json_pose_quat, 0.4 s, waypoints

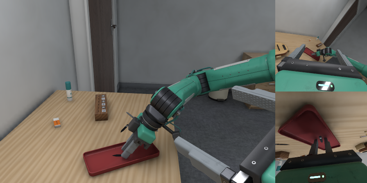R 643 -227 22, 57 -4 -82, 6 100 0, 22. L 533 91 321, 48 -88 -7, -80 -47 38, 110. Camera 663 337 471, -9 -91 -40, -100 9 1
{"right": {"position": [0.643, -0.227, 0.022], "rotation": [0.298, 0.027, 0.954, -0.010], "gripper": 0.022}, "left": {"position": [0.533, 0.091, 0.321], "rotation": [0.454, 0.689, -0.246, 0.508], "gripper": 0.110}}

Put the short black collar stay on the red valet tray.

{"right": {"position": [0.637, -0.226, 0.055], "rotation": [0.309, 0.026, 0.951, -0.012], "gripper": 0.039}}
